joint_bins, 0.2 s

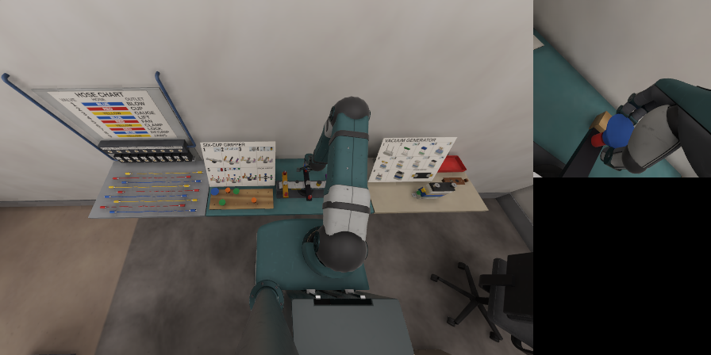R joints 9 67 108 -31 -11, 560 -73 126, -3 -11 -99, 100 -1 -2, 31, tips 15 22 124, 24 68 126, 6 68 125. Torso joints 964. Head 0 62. Camera 4 173 1037, 47 0 -88, 0 -100 0

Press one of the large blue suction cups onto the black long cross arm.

128 130 126 128 128 42 128 128 128 128 128 128 128 128 128 128 128 128
